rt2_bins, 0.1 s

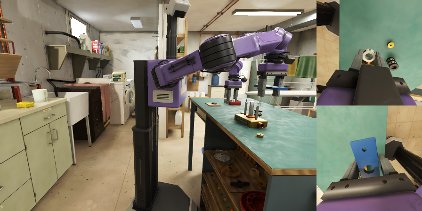R 508 -187 210, 0 0 -100, -92 -40 0, 58. L 423 202 114, 0 -1 -100, 92 40 0, 37. Base. Camera 260 -958 307, -28 93 -22, 96 29 0

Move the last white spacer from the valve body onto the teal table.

0 128 128 128 128 128 128 108 127 129 112 128 128 128 167 128 128 128
